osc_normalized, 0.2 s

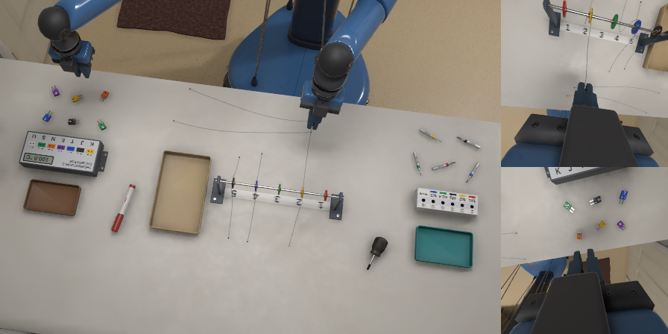R 558 -532 943, 0 0 -100, 12 -99 0, 13. L 554 84 968, 28 -5 -96, 10 -99 8, 3. Camera 1125 58 2278, -30 -7 -95, -26 97 1

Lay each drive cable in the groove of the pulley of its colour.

[0.000, 0.000, 0.000, 0.000, 0.000, 0.000, 0.73, -0.046, -0.002, -0.231, 0.020, 0.052, 0.015, 0.90]
